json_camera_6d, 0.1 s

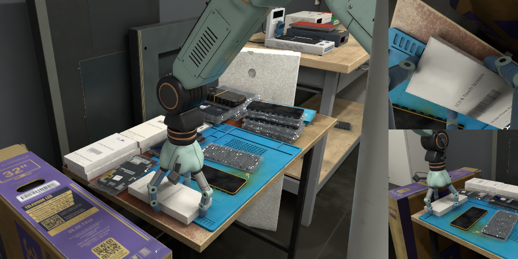R -28 153 783, -2 90 44, -79 -28 54, 95, tips 0 -58 147, 49 26 147, -47 25 147. Camera 1246, 1 -90 -43
{"arm": {"position": [-0.028, 0.153, 0.783], "rotation": [-0.613, 0.336, -0.715, -0.790, -0.283, 0.544], "gripper": 0.095, "thumb": [0.000, -0.058, 0.147], "index": [0.049, 0.026, 0.147], "middle": [-0.047, 0.025, 0.147]}}

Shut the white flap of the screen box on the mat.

{"arm": {"position": [-0.028, 0.152, 0.782], "rotation": [-0.613, 0.336, -0.715, -0.790, -0.284, 0.544], "gripper": 0.080, "thumb": [0.000, -0.050, 0.147], "index": [0.031, 0.018, 0.146], "middle": [-0.029, 0.017, 0.145]}}
